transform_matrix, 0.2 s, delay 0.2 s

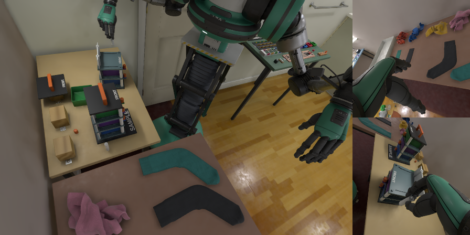R 140 -493 1019, 3 1 -100, 93 37 3, 6, tips 15 37 123, 23 59 125, 6 58 125, -10 43 56, -22 42 51. L 380 430 1176, 0 0 -100, -100 0 0, 96, tips 15 12 123, 21 -106 124, 4 -106 126, -13 -107 122, -28 -104 102. Base. Camera 836 139 1599, -58 -14 -80, -45 87 18
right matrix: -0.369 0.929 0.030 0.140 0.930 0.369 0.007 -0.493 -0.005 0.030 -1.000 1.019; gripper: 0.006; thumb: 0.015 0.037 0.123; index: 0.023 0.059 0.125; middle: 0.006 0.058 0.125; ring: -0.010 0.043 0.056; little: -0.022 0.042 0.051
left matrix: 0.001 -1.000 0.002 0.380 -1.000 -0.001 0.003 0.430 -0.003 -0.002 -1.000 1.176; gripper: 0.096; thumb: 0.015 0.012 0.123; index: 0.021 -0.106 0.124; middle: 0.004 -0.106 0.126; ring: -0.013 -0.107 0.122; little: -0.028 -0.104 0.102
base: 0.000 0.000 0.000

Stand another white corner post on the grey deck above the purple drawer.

right matrix: -0.448 0.894 0.028 0.151 0.894 0.447 0.020 -0.447 0.005 0.034 -0.999 1.017; gripper: 0.000; thumb: 0.017 0.050 0.119; index: 0.022 0.051 0.122; middle: 0.006 0.053 0.123; ring: -0.011 0.042 0.056; little: -0.021 0.042 0.050
left matrix: 0.001 -1.000 0.001 0.380 -1.000 -0.001 0.003 0.430 -0.003 -0.001 -1.000 1.176
